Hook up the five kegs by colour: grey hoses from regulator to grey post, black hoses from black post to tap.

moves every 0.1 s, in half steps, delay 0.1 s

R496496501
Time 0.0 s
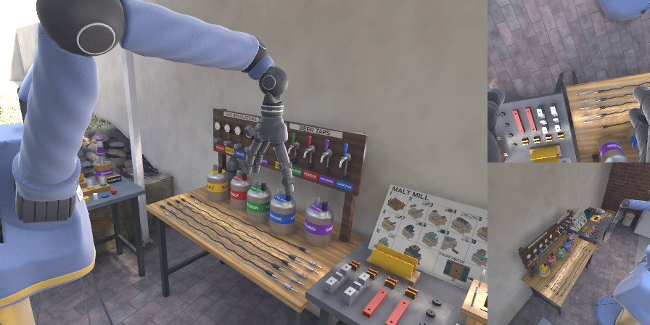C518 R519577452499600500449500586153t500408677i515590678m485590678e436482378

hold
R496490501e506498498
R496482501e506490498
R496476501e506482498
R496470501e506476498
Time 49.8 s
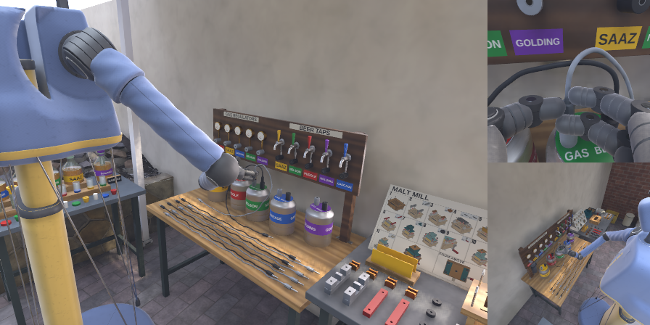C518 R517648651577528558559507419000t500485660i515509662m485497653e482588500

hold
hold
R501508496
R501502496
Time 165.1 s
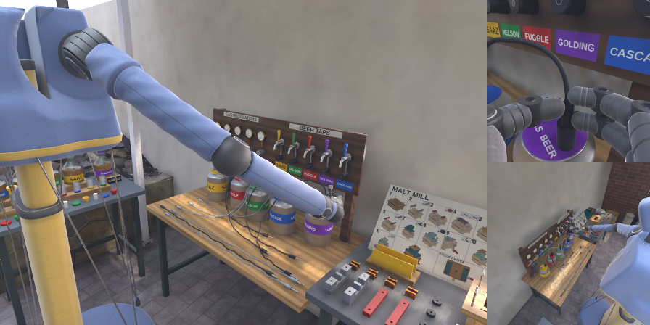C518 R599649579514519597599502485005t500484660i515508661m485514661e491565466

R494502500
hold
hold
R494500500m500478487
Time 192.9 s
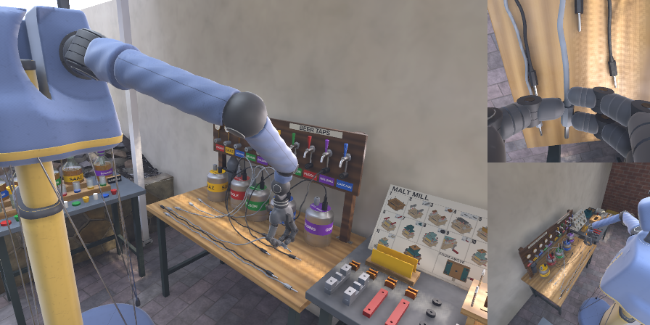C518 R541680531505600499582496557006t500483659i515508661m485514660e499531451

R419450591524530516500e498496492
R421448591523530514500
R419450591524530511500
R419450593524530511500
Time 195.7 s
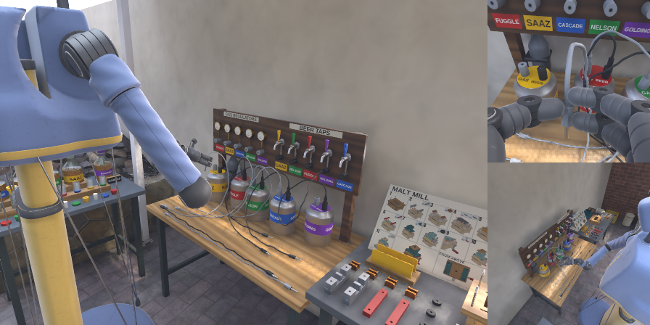C518 R450631657557548567575503434006t500484659i515508661m485514660e457610501

R467502579511520486500e406548618
R468502583510522484500e409538615
R470504588510522484500e399534614
R474504595510522484500e380532607
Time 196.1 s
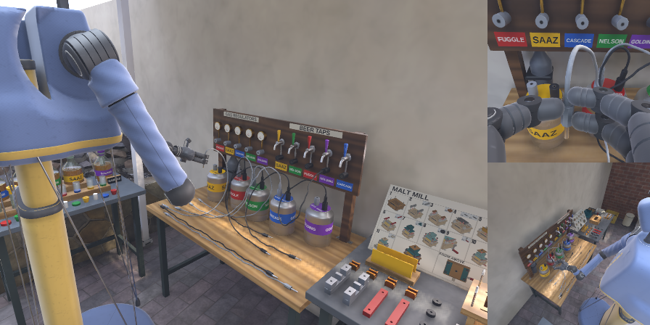C518 R444631674570537561565503424006t500484659i515508661m485514660e438620526

R487506604510520484500e367528599
R504510611508518485500e393506603
R525514605507514489500t500525483i500479487m500479488e424492594
R548516596504508493500e430494571
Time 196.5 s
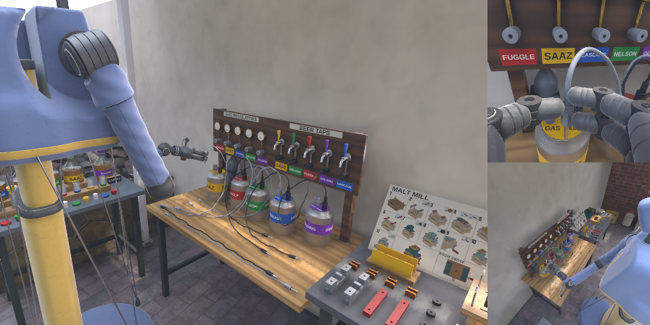C518 R444633698582525552553503416005t500483659i515508661m485514660e413625549

R555518578e450494550
R546514557e489488539
R531506534e509488524
R514502512
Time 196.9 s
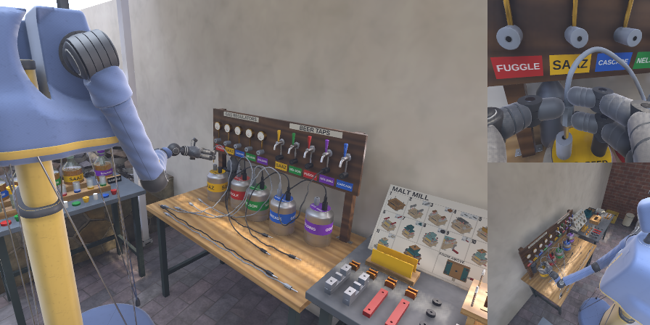C518 R455636713584523550551503414005t500484660i515508661m485514661e403623563

hold
R498498499
hold
hold
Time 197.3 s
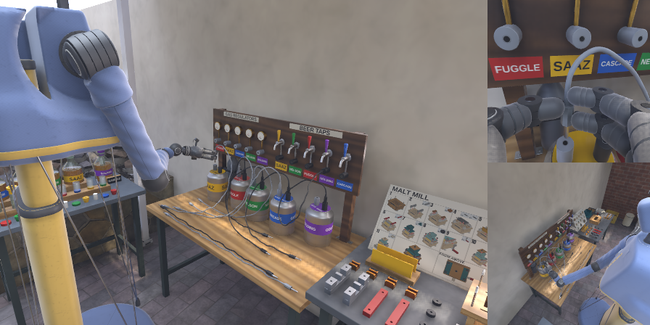C518 R456637714583523551552503414005t500484660i515507661m485514661e404622563

hold
R498500499
hold
hold
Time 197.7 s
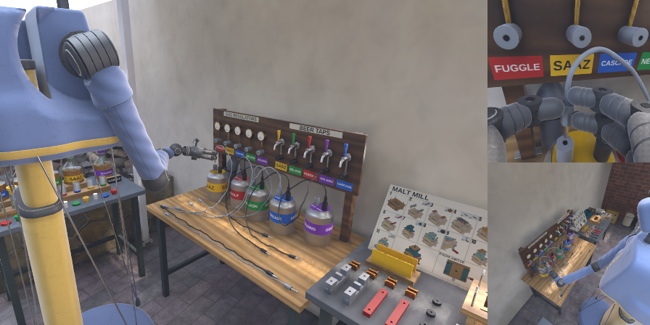C518 R456637714583523551552502414005t500484660i515507661m485514661e404622563

hold
R498504501
R499512502
R496514501
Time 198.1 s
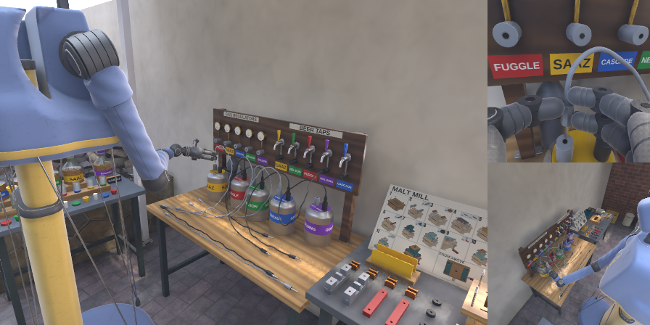C518 R456638714583523551552502414005t500484660i515507661m485514661e404622563

R496512501
R498510501
R498508499
R498504499
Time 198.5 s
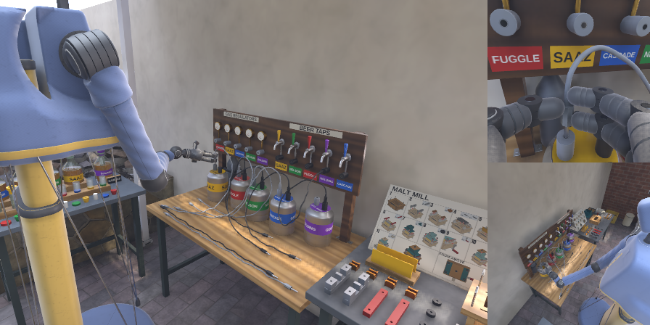C518 R456641714583523551552502414005t500484660i515507661m485514661e403623563

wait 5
R498496499
hold
hold
R496504499
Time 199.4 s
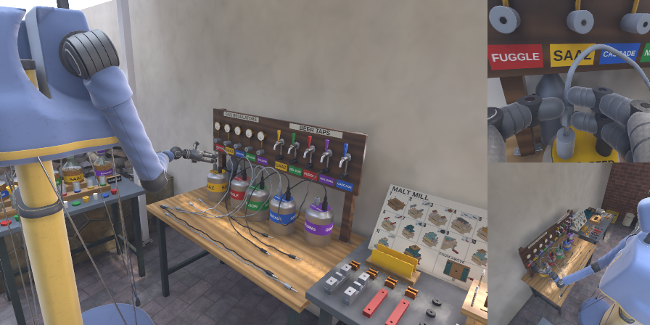C518 R456642714583523551552503414005t500484660i515507661m485514661e402623563

R495514497
R498520499e502498501
R498524499e503498503
R498524499t500526481i500478485m500478486e507498504
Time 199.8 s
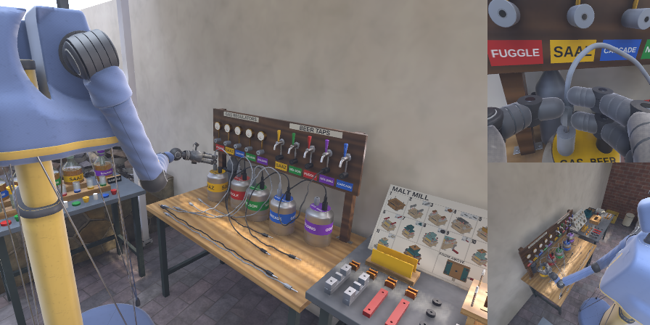C518 R456644714583522551552503414005t500484660i515507661m485514661e402623563

R497526497e511498503
R499528498e507498502
R499524498e501500502
hold
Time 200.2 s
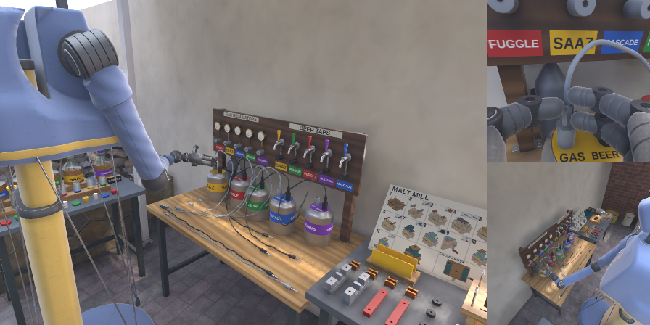C518 R456648714583522551552503414005t500483660i515507661m485513661e404622564

hold
R496506501
R495500504
R495500506
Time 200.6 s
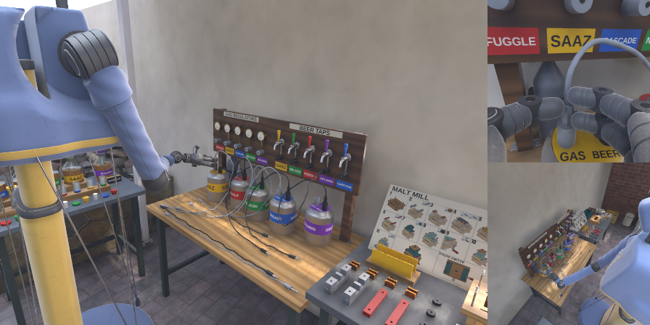C518 R456648713583523551551503414005t500484660i515508661m485514661e404622563

hold
hold
hold
R495500504502500499500i500478486
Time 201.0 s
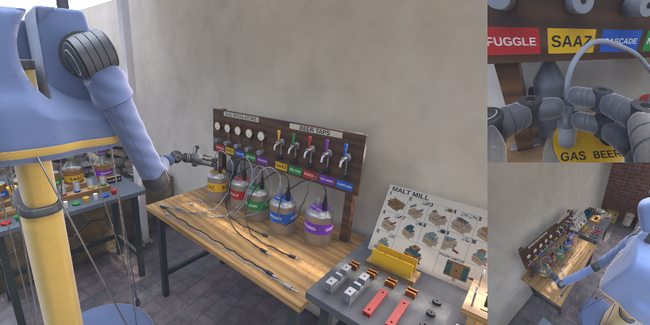C518 R456648713583523551552502414005t500484660i515507661m485514661e404622563

R495498504t500522484i500483488m500482489
R495494506t500509492i500497495m500493495
R495490506t500497497i500511498m500504498
R495482506t500493499i500514499m500507499
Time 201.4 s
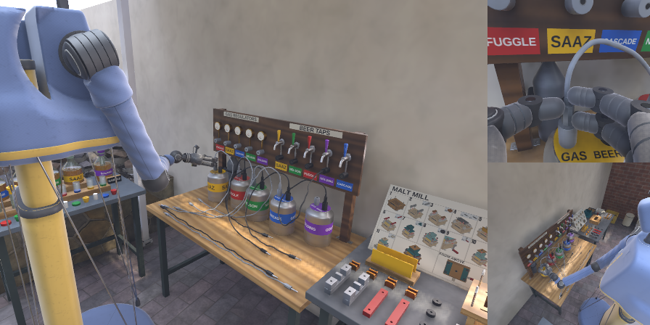C518 R456647713583523550551502414005t500484660i515508661m485515661e404622563

R493472504t500490501i500513500m500506499
R493466504t500494501i500509500m500502498
R497466503i500506500e510496505
R499480502m500497498e510496505
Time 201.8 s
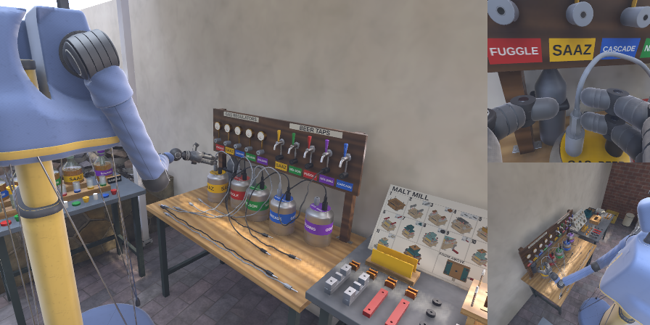C518 R456643714583523551552502414026t500477659i515523660m485525661e404622563

R498492501i500500499m500497499
Ri500497500m500498500
Ri500496500
Rm500498500
Ri500497500m500498500
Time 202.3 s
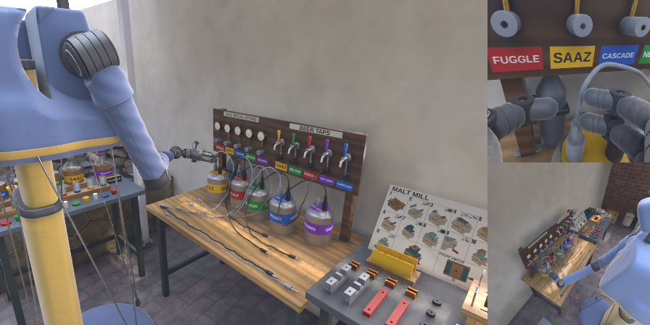C518 R456641714583522551552503414025t500477658i515524660m485523660e405622563

Rm500498500
R479496492i500498500m500497500
R446494472i500498500e478512484
R415492453498496501500m500499500e473522460
R396490439497488503500m500501500e479528435
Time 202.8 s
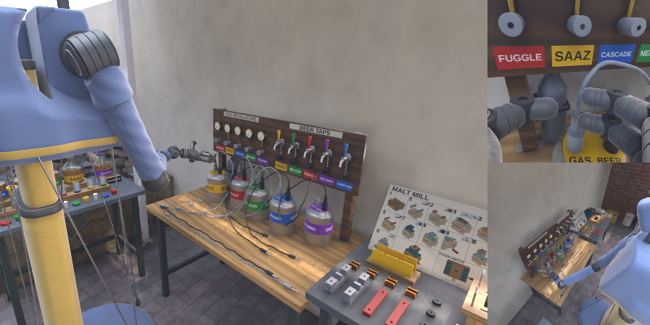C518 R451640711583523551552503414022t500477658i515521660m485520660e403623561

R406490443494476508500i500501500e493530408
R437488458489460514500i500501500e537524388
R462486472488452514500e582510385
R475486478485450513500e604494396
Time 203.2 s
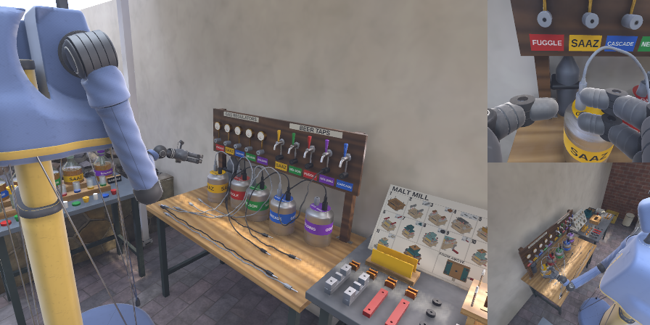C518 R432638700571531564566502425022t500477658i515521660m485521660e403629542

R478486484485452513500e617480410
R479488485486456510500e633464427
R479490487485460507500e631454444
R482490489487464506500e616452457
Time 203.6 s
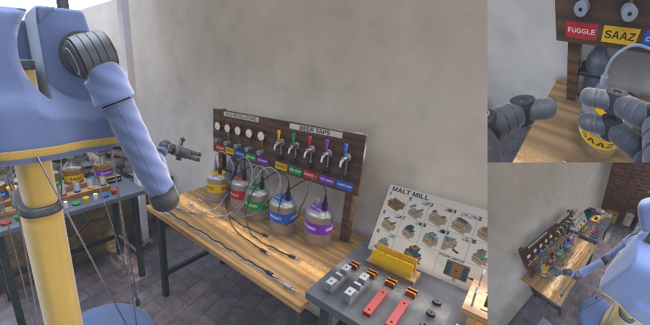C518 R426636696543544579587503452023t500477658i515521660m485521660e427626524

R484490488487466506500e602452465
R484490490487466506500e593452474
R484490490487466504500e584450487
R484490490485466505500e582446501
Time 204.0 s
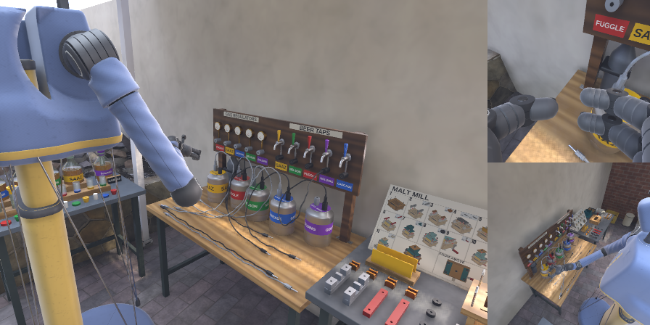C518 R421635694521552582596502474023t500477658i515522660m485521660e448616518

R486492489485466505500e582438515
R483492491482462503500e575440528
R480490489482458501500e562446540
R480488489479456500500e555446552
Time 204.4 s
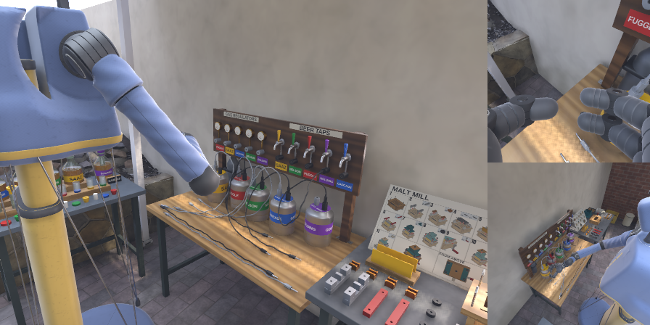C518 R417633691500561579600502499023t500477658i515522660m485521660e465604520

R475488487476448497500e559434572
R471486486474440495500e561420592
R471486486470438492500e554414605
R471488488471438488500e543412615
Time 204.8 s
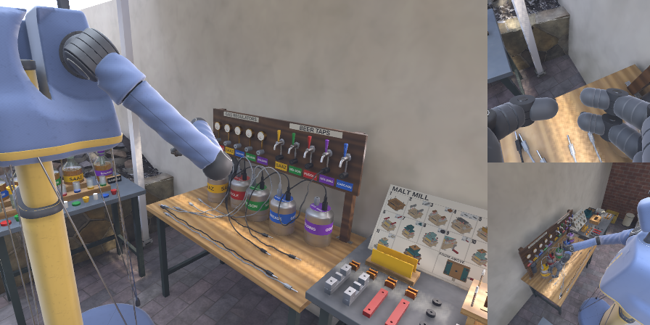C518 R411632688475572565594501535023t500477658i515522660m485521660e476592533

R471496488475438485500
R474502489476436482500
R476508490477436480500
R477514492481438479500
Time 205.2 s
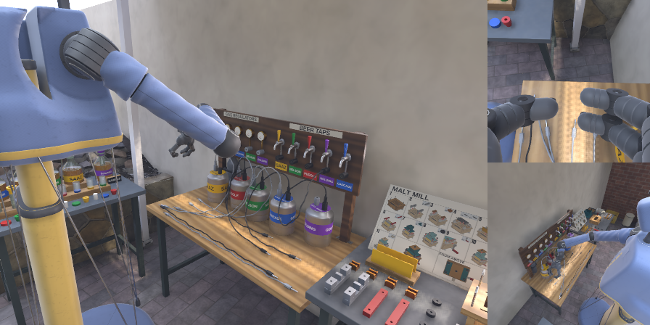C518 R405632684460585535568501573023t500477658i515522660m485521660e482576556

R477520494485442477500e487426610
R480524496487442477500e494400611
R482528497491442476500e496378612
R482532497494440475500e487372610
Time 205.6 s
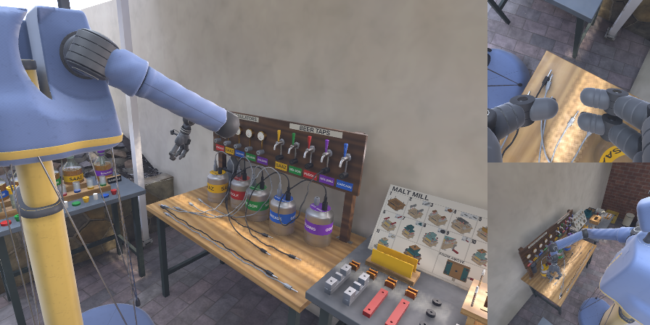C518 R400637681465593509529502596023t500477658i515522660m485521660e480559580

R482534495497438476500e475372606
R481534493500438479500e464384596
R483534493502440480500e459426573
R483534491506438484500e458466554
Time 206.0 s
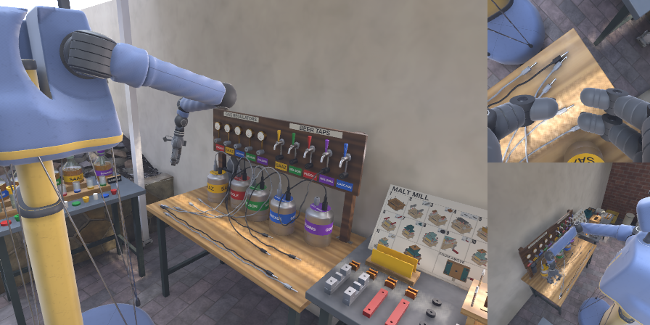C518 R397646680482598494483503598023t500477658i515522660m485521660e476532602

R481536491506436486500
R481536491507436489500
R481536491508436491500
R483534491508434491500
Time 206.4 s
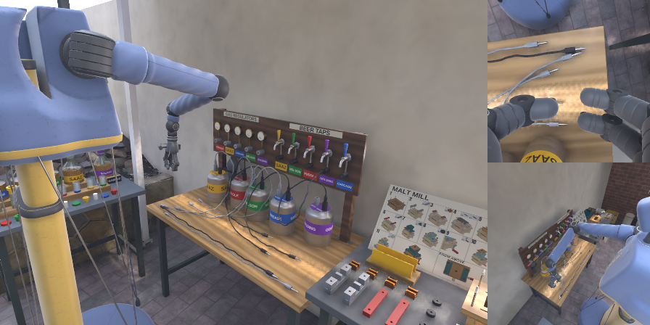C518 R394654678496600493439503579023t500477658i515522660m485521660e467526612

R483534491507436494500e484508511
R482536489507436496500
R484536488510436497500
R484534490510436497500
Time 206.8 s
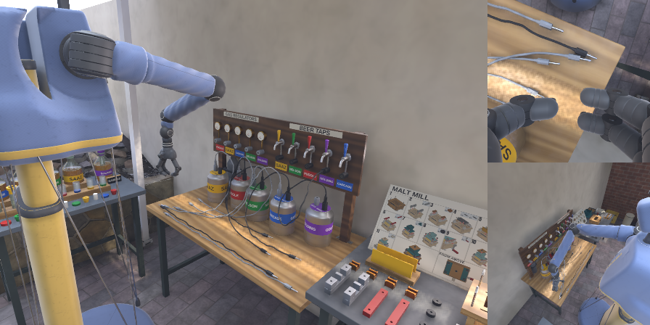C518 R391663676502600498408503540023t500477658i515522660m485521660e463527616

R486536489510436499500e499496502
R484536488511434501500e502496499
R484536490511434501500e510504491
R486536489509436503500e519534473
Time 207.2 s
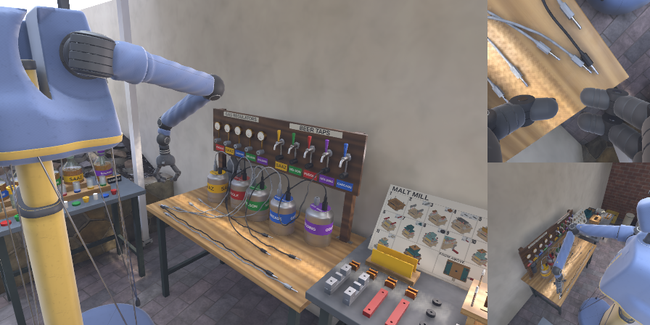C518 R388671674502600507400502491023t500477658i515522660m485521660e462526617

R488536489509436503500e524532470
R488538487510434505500e520522475
R484548490509436508500e518540470
R487564491507438508500e512560465
